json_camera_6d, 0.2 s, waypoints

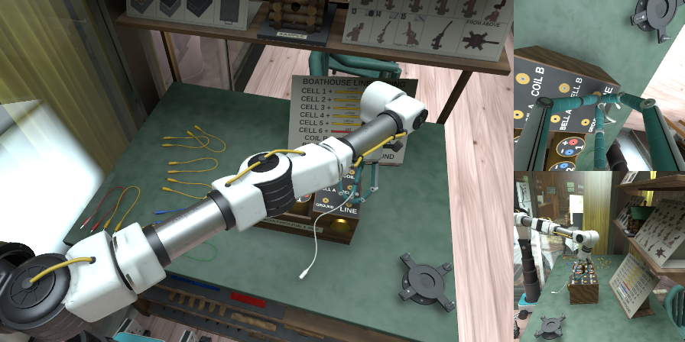R 263 76 956, -8 81 58, -38 51 -77, 8, tips 0 -11 198, 9 5 199, -9 6 199. Base. Camera 992, -3 -62 -78
{"arm": {"position": [0.263, 0.076, 0.956], "rotation": [0.922, 0.284, -0.264, -0.378, 0.511, -0.772], "gripper": 0.008, "thumb": [0.000, -0.011, 0.198], "index": [0.009, 0.005, 0.199], "middle": [-0.009, 0.006, 0.199]}, "base": [0.000, 0.000, 0.000]}

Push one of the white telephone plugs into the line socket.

{"arm": {"position": [0.263, 0.078, 0.957], "rotation": [0.922, 0.284, -0.263, -0.378, 0.511, -0.772], "gripper": 0.000, "thumb": [0.000, -0.010, 0.198], "index": [-0.005, 0.003, 0.195], "middle": [0.005, 0.002, 0.194]}, "base": [0.000, 0.000, 0.000]}
